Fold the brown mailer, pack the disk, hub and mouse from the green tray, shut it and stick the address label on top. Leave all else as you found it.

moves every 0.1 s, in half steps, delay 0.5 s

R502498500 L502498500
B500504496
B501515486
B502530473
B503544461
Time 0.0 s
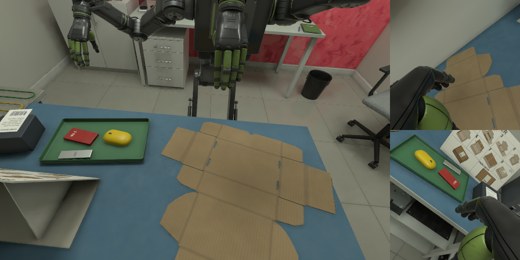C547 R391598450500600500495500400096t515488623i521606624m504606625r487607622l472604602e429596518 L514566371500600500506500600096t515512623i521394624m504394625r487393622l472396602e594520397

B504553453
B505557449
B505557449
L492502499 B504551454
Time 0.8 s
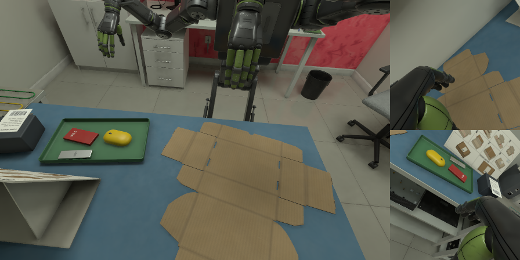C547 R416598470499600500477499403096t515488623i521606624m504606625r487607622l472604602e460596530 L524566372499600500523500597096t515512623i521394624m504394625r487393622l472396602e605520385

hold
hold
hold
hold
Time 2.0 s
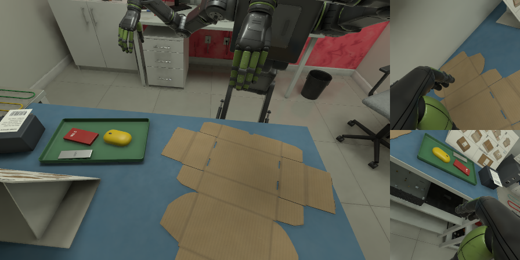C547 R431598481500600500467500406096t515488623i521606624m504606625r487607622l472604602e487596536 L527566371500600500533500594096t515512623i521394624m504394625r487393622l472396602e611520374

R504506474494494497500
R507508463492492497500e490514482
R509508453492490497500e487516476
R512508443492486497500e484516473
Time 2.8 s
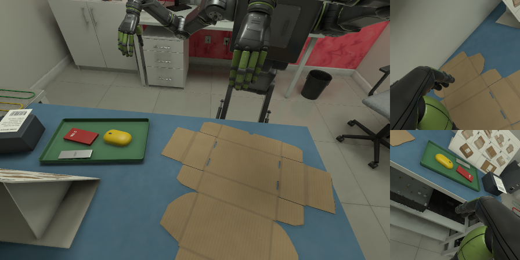C547 R432600473502600495473496404096t515488623i521606624m504606625r487607622l472604602e484598532 L527566371500600500533500594096t515512623i521394624m504394625r487393622l472396602e611520374

R534500404484476496500e475518452
R538494400484476498500e473516448
R547490400484474498500e473512446
R553484398484472498500e472508441
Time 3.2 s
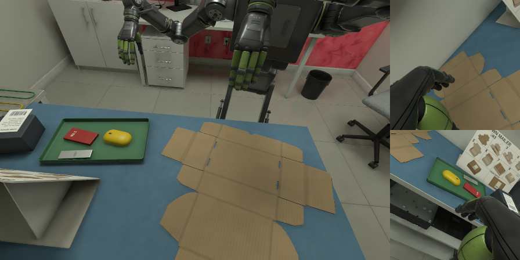C547 R436602456506599488487489402096t515488623i521606624m504606625r487607622l472604602e480602525 L527566371500600500533500594096t515512623i521394624m504394625r487393622l472396602e611520374

R559480399484470498500e470506439
R564476404486470500500e471502437
R570472409486470502500e471496437
R573468413486470502500e471492437
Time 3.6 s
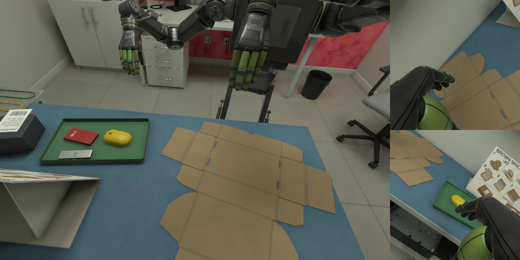C547 R443602437511597480502480402096t515488623i521606624m504606625r487607622l472604602e475605517 L527566371500600500533500594096t515512623i521394624m504394625r487393622l472396602e611520374

R578468420488470502500
R579468428490470503500
R580468437491470505500e474476442
R579470445493472507500e473470446
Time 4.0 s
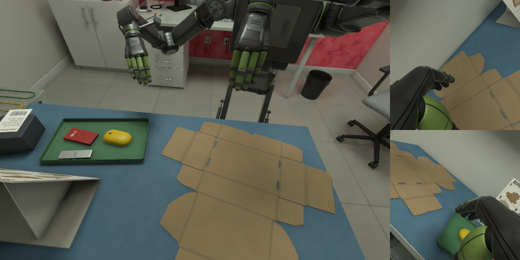C547 R458598413518595474527470409096t515488623i521606624m504606625r487607622l472604602e467605500 L527566371500600500533500594096t515512623i521394624m504394625r487393622l472396602e611520374

R575474454493474507500e477470450
R572478462495476507500e478468456
R567482469497478508500e480464459
R560486474497480508500e481462465
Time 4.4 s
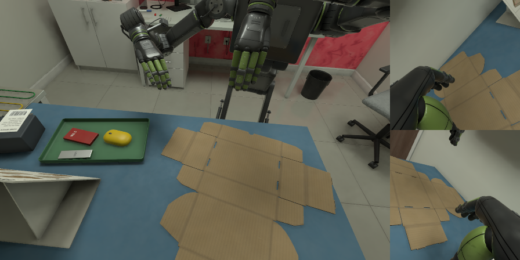C547 R474591397521594472547465419096t515488623i521606624m504606625r487607622l472604602e460600487 L527566371500600500533500594096t515512623i521394624m504394625r487393622l472396602e611520374

R555492482499482508500e482462469
R548494487501484508500e482460473
R542498490501486508500e485462478
R535500493501488508500e486460482
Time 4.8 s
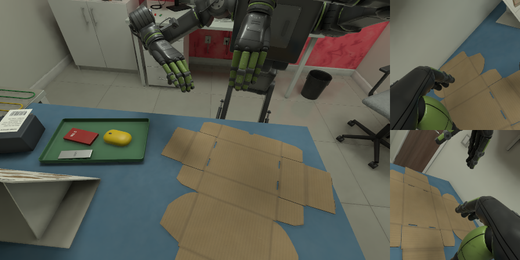C547 R489587388520594474563467430096t515488623i521606624m504606625r487607622l472604602e455592476 L527566371500600500533500594096t515512623i521394624m504394625r487393622l472396602e611520374

R529502496503490507500e488462486
R523504497503494507500e489464490
R518504499503494507500e491468491
R514506502503496507500e490468497
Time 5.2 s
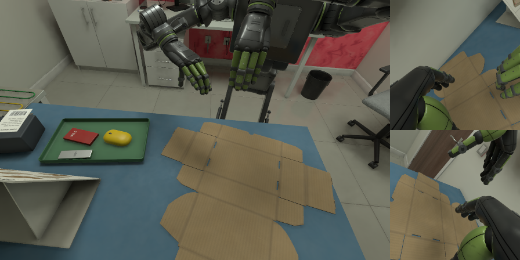C547 R499587384517596477574472438096t515488623i521606624m504606625r487607622l472604602e451584470 L527566371500600500533500594096t515512623i521394624m504394625r487393622l472396602e611520374

R512506502503496507500e493472495
R508504503e494474499
R506504503501498504500e493478503
R504504503501500504500e496482501
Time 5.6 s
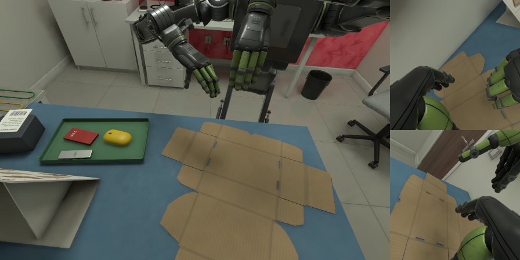C547 R504588383513597480579478442096t515488623i521606624m504606625r487607622l472604602e449576467 L527566371500600500533500594096t515512623i521394624m504394625r487393622l472396602e611520374

R504504503501500504500e498486498
R504502503502500502500e498490500
R504500503e498492502
R502500502
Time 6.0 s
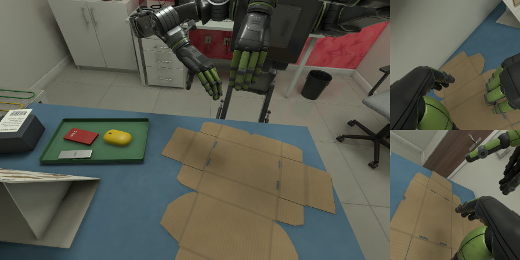C547 R505590384510598483580482443096t515488623i521606624m504606625r487607622l472604602e447570466 L527566371500600500533500594096t515512623i521394624m504394625r487393622l472396602e611520374

hold
hold
hold
hold
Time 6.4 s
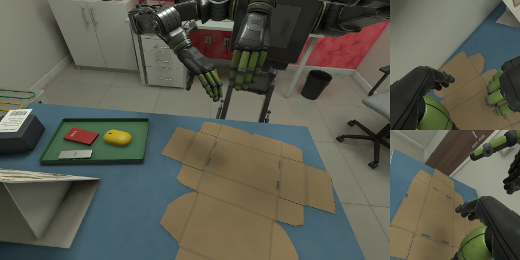C547 R505591384508598484581484443096t515488623i521606624m504606625r487607622l472604602e447567466 L527566371500600500533500594096t515512623i521394624m504394625r487393622l472396602e611520374

hold
R506496503
hold
hold
R504496501
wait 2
L504498503502500500500
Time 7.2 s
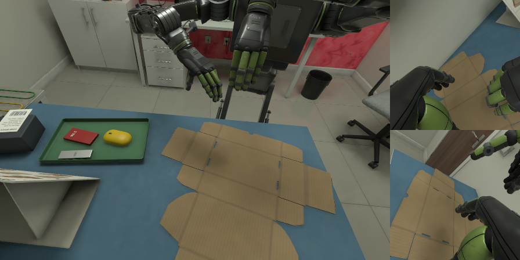C547 R505591384508598484581484443096t515488623i521606624m504606625r487607622l472604602e447567467 L527566371500600500533500594096t515512623i521394624m504394625r487393622l472396602e611520374

L503502507506500503500
L503506510510498503500
L504508517516498504500e507504497
L505510521521498507500e511504495
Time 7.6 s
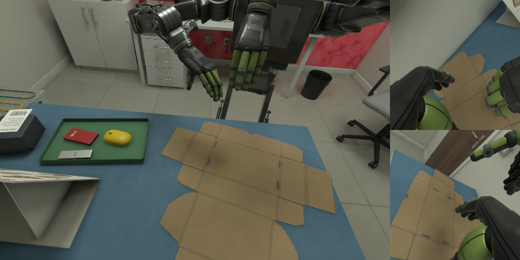C547 R505591384508598484581484443096t515488623i521606624m504606625r487607622l472604602e447567466 L527566371500600500533500594096t515512623i521394624m504394625r487393622l472396602e611520374

L506512527525496510500e515508492
L505512533531494510500e513512492
L505512539537494511500e518516490
L506508545543492512500e522518489
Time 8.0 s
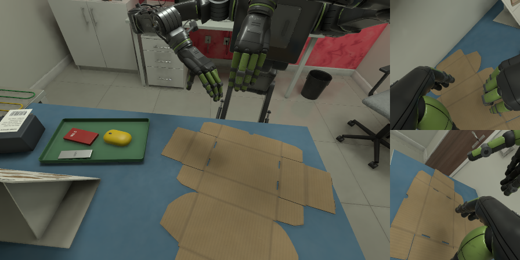C547 R505591384508598484581484443096t515488623i521606624m504606625r487607622l472604602e447567466 L527568374498600508533493594096t515512623i521394624m504394625r487393622l472396602e612521374

L505502549548490515500e526518490
L505496551552488516500e530522488
L504488555558484516500e532526488
L504476555562482517500e534526489
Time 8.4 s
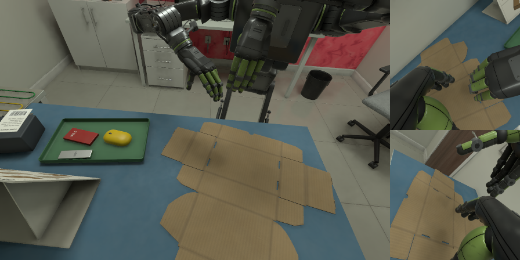C547 R505591384508598484581484443096t515488623i521606624m504606625r487607622l472604602e447567466 L527570381490595530530474592096t515512623i521394624m504394625r487393622l472396602e616523372

L505466553566478516500e536528489
L503454547570476516500e538528491
L505442539577474515500e542532492
L506430529581470514500e543534494
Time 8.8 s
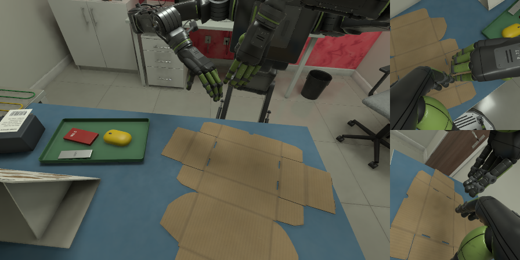C547 R505591384508598484581484443096t515488623i521606624m504606625r487607622l472604602e447567467 L527570392478578558527448581096t515512623i521394624m504394625r487393622l472396602e620526370

L506420515583468512500e545532496
L508416497586468508500e543534498
L511412479590466507500e544534500
L514414460592464505500e548536503
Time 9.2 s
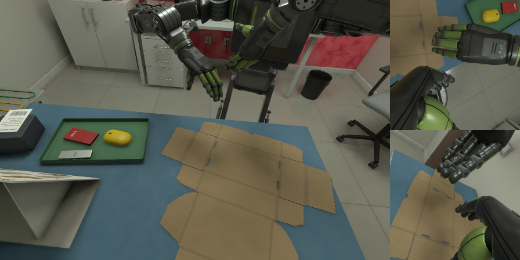C547 R505591384508598484581484443096t515488623i521606624m504606625r487607622l472604602e447567467 L527558405455530584524413543096t515512623i521394624m504394625r487393622l472396602e631534368

L518418442594466503500e552538505
L525428425597466500500e551536509
L529442407599466498500e553538512
L535458398601468498500e551538513
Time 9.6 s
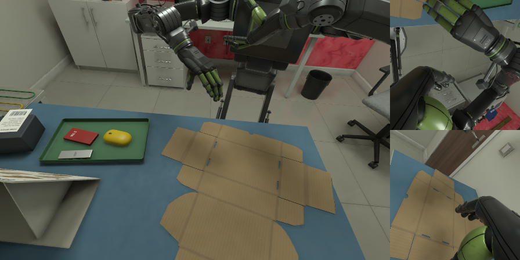C547 R505591384508598484581484443096t515488623i521606624m504606625r487607622l472604602e447567467 L527538404434474571525404488096t515512623i521394624m504394625r487393622l472396602e641540367

Re500490500 L540476391602470496500e552530518
L546496387602472494500e552530520
L550516388602472492500e551528521
L555532395600474492500e549524525
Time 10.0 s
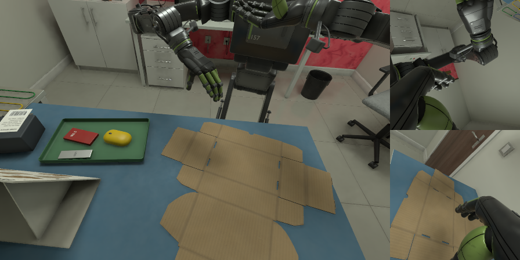C547 R506591384508598484581484443096t515488623i521606624m504606625r487607622l472604602e447567466 L531521386422440517536434434096t515512623i521394624m504394625r487393622l472396602e652548369

L559550401598474492500e549524527
L560564408594472491500e543522526
L561580412589470488500e535524527
L562594422579468481500e531520523
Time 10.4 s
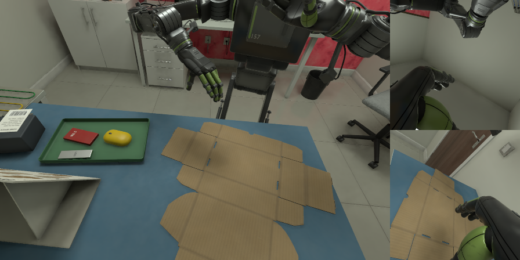C547 R506591384508598484581484443096t515488623i521606624m504606625r487607622l472604602e447566467 L539519362421451463549486414096t515512623i521394624m504394625r487393622l472396602e661552372

L559600440570470476500e525520520
Re501506496 L559600456561474472500e514520516
L558596476555482469500e512514512
L555592496551488469500e512514512
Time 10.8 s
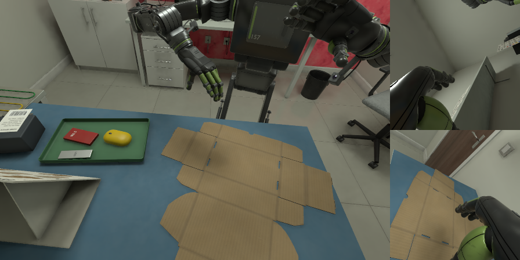C547 R506591384508598484581484443096t515488623i521606624m504606625r487607622l472604602e447566467 L553537336434505425569543442096t515512623i521394624m504394625r487393622l472396602e673558379

L553582514547494470500e512510512
L551574527544498472500e510514512
L548564535542502474500e509512509
L543554540540506477500e505510507
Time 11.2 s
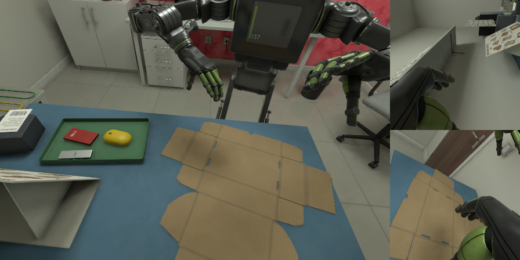C547 R506591384508598484581484443096t515488623i521606624m504606625r487607622l472604602e447567467 L565558326451548427584548475096t515512623i521394624m504394625r487393622l472396602e677560382

L538542544537508481500e507506507
L536532546533510484500e507502507
L534526543528510486500e505506507
L531520541524510487500e503504505
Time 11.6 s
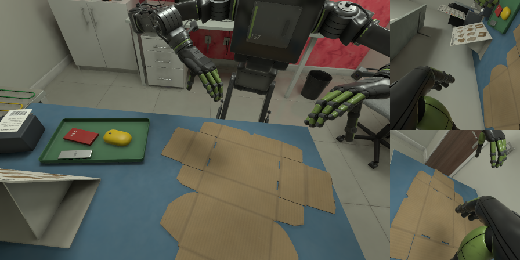C547 R506591384508598484581484443096t515488623i521606624m504606625r487607622l472604602e447567467 L578579332469582452595532494096t515512623i521394624m504394625r487393622l472396602e680564386

L525514536521510491500e503506505
L520508531517510492500
L515504524513508494500
L511504520511506495500
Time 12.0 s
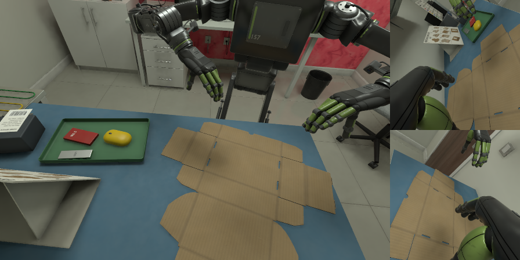C547 R506591384508598484581484443096t515488623i521606624m504606625r487607622l472604602e447567467 L587588342478594476598521494096t515512623i521394624m504394625r487393622l472396602e682565388

L508502513
L505500507502502498500
hold
hold
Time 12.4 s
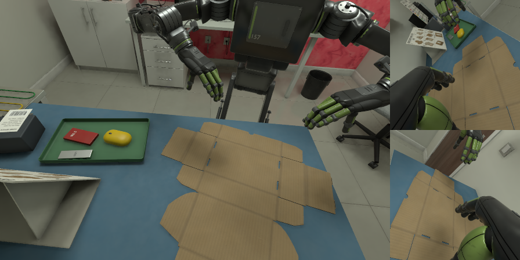C547 R506591384508598484581484443096t515488623i521606624m504606625r487607622l472604602e447567467 L591590348482598489598517489096t515512623i521394624m504394625r487393622l472396602e683566389

hold
hold
L500496502
L499494504
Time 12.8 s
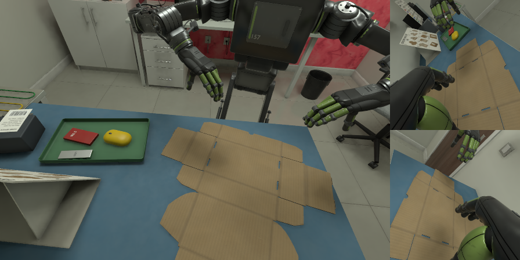C547 R506591384508598484581484443096t515488623i521606624m504606625r487607622l472604602e447567467 L593591351484598493598515488096t515512623i521394624m504394625r487393622l472396602e683566389

hold
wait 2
R500504502 L502504502
R500516502e500518498 L502516502e500520500
R500532502e501536496 L500532502e500538500
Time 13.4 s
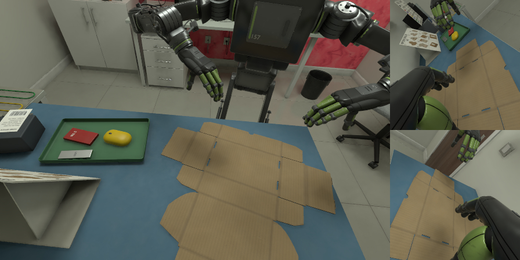C547 R506591384508598484581484443096t515488623i521606624m504606625r487607622l472604602e447567466 L592591351484598493598515487096t515512623i521394624m504394625r487393622l472396602e683566389

R502544502e501548496 L500544502e498548500
R502550502e500546498 L500550502e500548502
R500550502e500546500 L500550502e500548502
R500544502e500544498 L502544502e500544500
R500540502e500544498 L500540502e500544500
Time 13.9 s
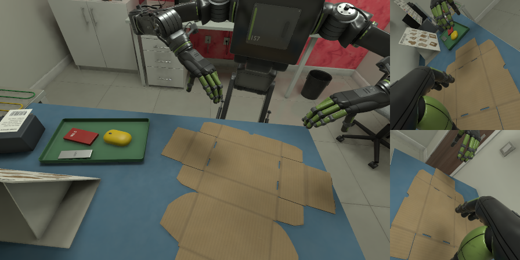C547 R506594384508598484581484443096t515488623i521606624m504606625r487607622l472604602e447568467 L593594351484598493598515488096t515512623i521394624m504394625r487393622l472396602e683567389

R502534502e501542496 L500534502e498542498
R500520502e501530494 L500520502e498532498
R500504502
hold
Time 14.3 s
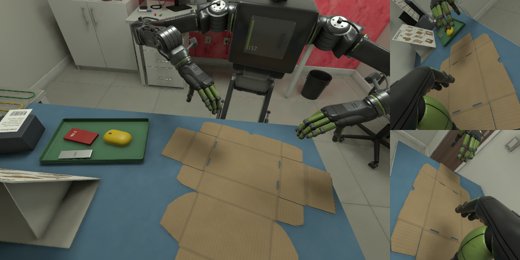C547 R506605384508598484581484443096t515488623i521606624m504606625r487607622l472604602e447579467 L592605351484598493598515488096t515512623i521394624m504394625r487393622l472396602e683578389

hold
hold
hold
L502498502m500501500
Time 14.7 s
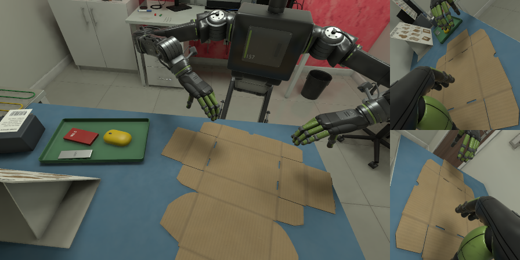C547 R506611384508598484581484443096t515488623i521606624m504606625r487607622l472604602e447587466 L592611351484598493598515488096t515512623i521394624m504394625r487393622l472396602e683586389

Li498500500m500512501r500507501l500501501
Li496500500m500543488r500533498l502518507
Li495500500m501558464r502561474l505549500
Lm502543455r502554453l507562474
Li498500500m502519466r504529452l505542454
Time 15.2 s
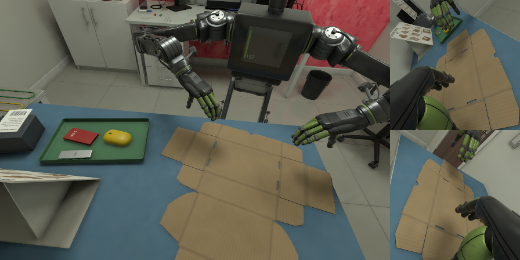C547 R506611384508598484581484443096t515488623i521606624m504606625r487607622l472604602e447587466 L592611351484598493598515488096t515512623i521394624m504394625r487393622l472396602e683586389

L500498502m501504486r502507473l503514461
Lm501502493r500501492l501501483
Lm500500495r500500495l501500494
Rm500499500 Ll500500496
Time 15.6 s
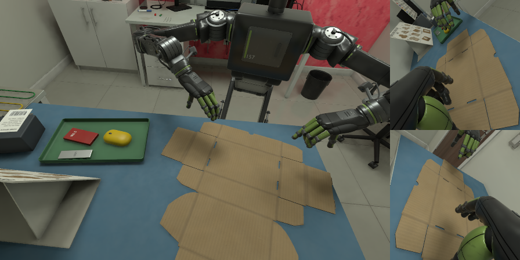C547 R506611384508598484581484443096t515488623i521606624m504606625r487607622l472604602e447587466 L593611351484598493598515488076t515512623i517395624m505447602r487445608l474433608e683586389

Ri498500500m500488501r500494501l500499500
Ri496500500m500457488r500467498l502482507
Ri495500500m502442464r502439474l505451500
Rm502457455r502445453l507438474
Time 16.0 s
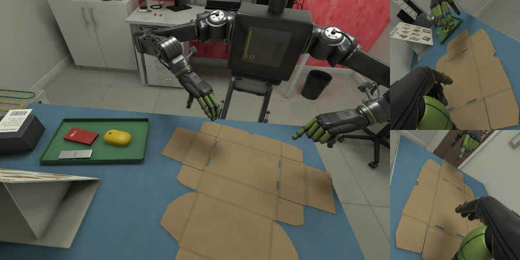C547 R506611384508598484581484443096t515488623i521606624m504606625r487607622l472604602e447587466 L592611351484598493598515488071t515512623i515394624m506457575r490460569l479462562e683586389

Ri498500500m502481466r504471452l505457454
Rr502495472l503486462
Rm500498493r500499489l501500481
Rr500500495l501501493
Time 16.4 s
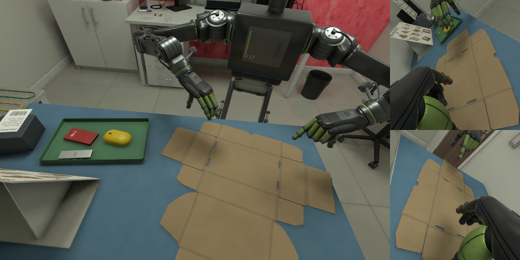C547 R506611384508598484581484443087t515488623i518605624m504575620r487584622l473593607e447587466 L592611351484598493598515488072t515512623i515394624m506456574r490460566l478461559e683586389

R502502502500498502500t500503501i500497501m500500497 L502502502t500497501i500503501
R503512505t500513503i500487503m500500497r500500497l500500497 L503512505t500487503i500513503m500500498r500499498l501500499
R505520507t500504501i500496501m500500499r500500499l500500499 L505520507498502502500t500496501i500504501m500501500r500499500l501500500
R505520507498498500500t500501500 L505520507t500499500m500500501
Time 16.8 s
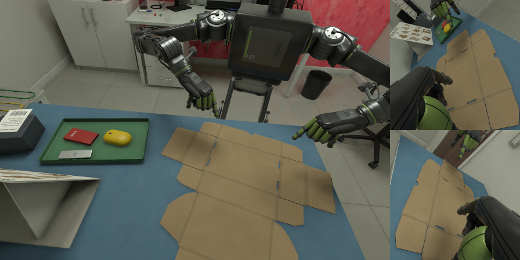C547 R506611384508598484581484443072t515488623i515605624m506543578r490541570l478539564e447587466 L592611351484598493598515488072t515512623i515394624m506456574r490460566l478461559e683586389

R505520507498496502500t500499500i499500500r500500501 L505520507498502500500t500501500i499500500m500500501r500500501
R505520507498496502500t500509502i500490502m500500499r500500499l500500499 L503520505498504500500t500491502i500510502m500500499r500500499l500500499
R505520507t500503500i500497500m500501500r500500501l500500501 L503522505498504500500t500497500i500503500m500500501r500501500l500500501
R505522507498498500500t500513502i500487502m500500499r500500499l500500499 L505522507498502500500t500487502i501513502m500500499r500500499l500500499
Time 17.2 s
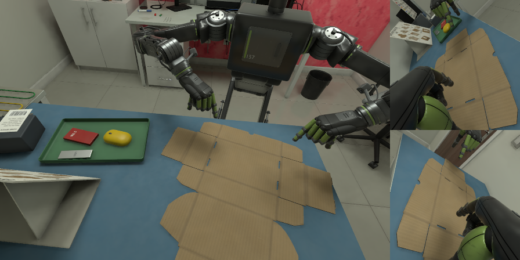C547 R506614384507598484581485444059t515496625i515597626m506543573r490540565l479539559e447588467 L593614351483598493598516487059t515504625i515403626m506456573r490459565l479461559e684587390

R505522507498498502500t500497499i500503499m500500501r500500501l500500501 L505520507498502500500t500503499i500497499m500500501r500500501l500500501
R505520507498498502500t500499499i500501499 L505520507498504502500t500501499i500499499
R505520507498496502500t500500498i500505498 L505520507t500500498
R505520507t500500499i500500499 L503522507498502500500t500500499i500501499
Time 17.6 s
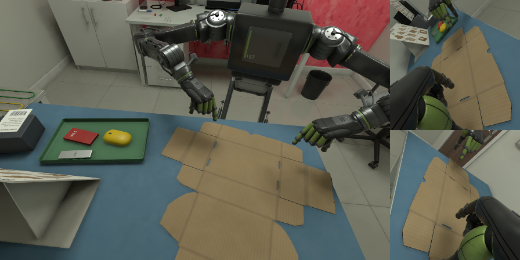C547 R507618385507598483583484446055t515498626i515593627m506543573r490540565l479539559e447589468 L594618352483598492598516485055t515502626i515407627m506457574r490459566l479461559e685588391

R503520507498498500500t500502499i500497499 L503520505496502499500t500498499i500503499
R503522505498498500500t500503498i500496497 L505520505498504500500t500497498i500504497
R505522505498498502500t500504496i500495494 L505520505498504500500t500496496i500505493
R505520507498498502500t500506493i500495493 L503522505t500494493i500505493
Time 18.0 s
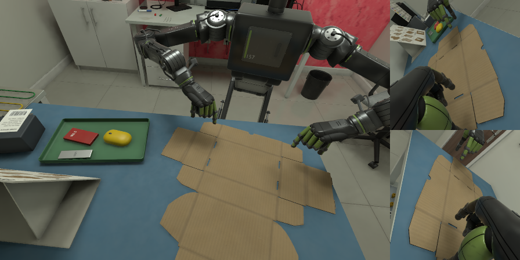C547 R508624386506598481584484448053t515501625i515593626m506543574r490540566l478539560e447591470 L595624353482598491597516482052t515499625i515407626m506457575r490460566l479461560e686589394

R505520507498496502500t500504493i500495492 L503522507498502502500t500496493i500504492
R503522507t500504493i500496493 L505520507t500496493i500503494
R503522505498498500500t500505491i500496492 L505520505498502500500t500495491i500504492
R503520505t500506496i500498500 L503520505498502500500t500494496i500503500r500500499
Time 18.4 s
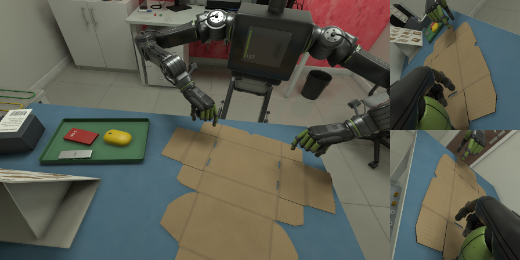C547 R509629387506598480585484450046t515505623i515588622m506543574r490540566l478539560e447593471 L596629354482598490597515480045t516495623i515413622m506457575r490460567l479461560e687590395

R502520502t500511497i501490498m500500498r500501498l501500498 L502522502t500489498i501510498m500500497r500500497l500500498
R500522502t500503498i500498499m501500500r500501500l501500500 L500522502t500497498i500502499m500500499r500500499l500500499
R500524502t500509498i501490495m500500498r500500499l500500499 L500524502t500491498i501510496m500500498r500500499l500500499
R502530502t501516496i502484494m500500497r500500497l500500498 L500530502t501483495i502516493m500500497r500500497l501500498
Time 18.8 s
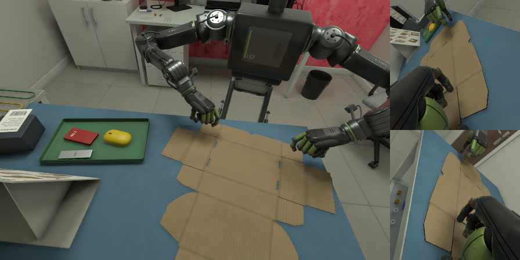C547 R510634388506598479586484452036t516511613i515581612m506543574r490540566l478539560e448595472 L596634355482598489596516478036t516489613i516419612m506457575r490460567l479461560e688591396

R502526502t500497497i500502497m500500501r500500501l500500501 L500526502t500503497i500498497m500500501r500500501l500500501
R502520502t501492498r500500502 L500518502t501508498
Rt502486500r500500502 Lt501514500l500500502
R498514502t503486501 Lt502514500m500500501
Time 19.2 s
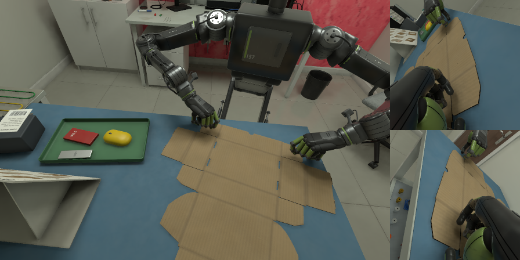C547 R510639388506598479586484452025t516519609i516575610m506543573r490541565l479539559e448596472 L597639355481598488596516478025t516481610i516425610m506457573r490460565l479461559e688593397

Rt503486501 Lt502513500
R502512500502500500500t503486501 L500512502t503513500
R509512493502500502500t503486500 L493510507500502498500t503512500
R516510486504500503500t503487500 L486510510501502496500t504511500
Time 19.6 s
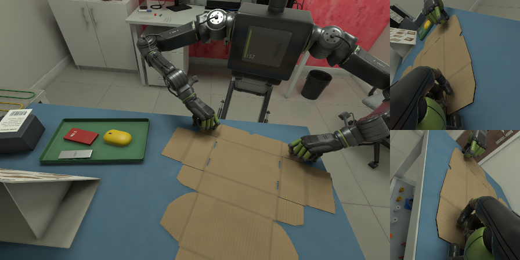C547 R511641388506597478586484452020t515525605i516576607m506543574r490540566l479539560e448597472 L596641355481597488596516478020t515476605i516424607m506457574r490460566l478461559e688594396

R518508484504500503500 L484508512501500496500
R518502486500500498500t502495498 L486500512502500500500
R511488492495500493500t501499497 L491484509501500508500t505503498
R494478501491500491500t501501497 L487476506500498512500t504501497e507488505
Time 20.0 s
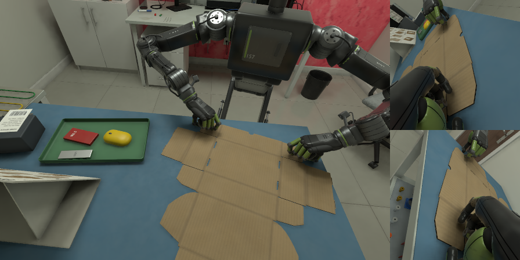C547 R512640387504598479586486452028t516517607i516577607m506543574r490540566l479539560e449598470 L595640355482598487596514477028t514483607i516424607m506457574r490460566l479461560e687594396

R472480512t499503497 L472482512t499496498
R467484516493500491500t498505498 L463482517503500510500t497495498
R485472508487500478500t498504499 L474470514505502525500t497496499
R504456501482500467500 L487456508507500537500
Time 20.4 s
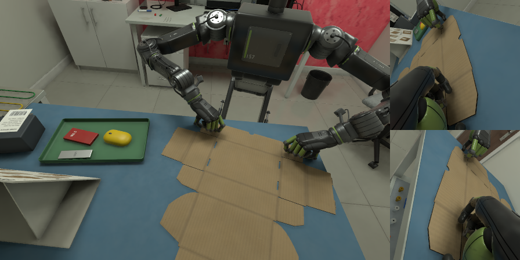C547 R515639385504598480586486451035t518510608i516577607m506543574r490540566l479539560e450599466 L593639357483598487596514477034t518489608i516424607m506457574r490460566l479461560e687594395

R515452496481500463500 L489454507510500540500
R519456495479500463500t500501500e500506526 L485458508510500540500
R523460491479500463500e506518517 L477460509510500542500
R530470488484502467500 L468470512509500536500
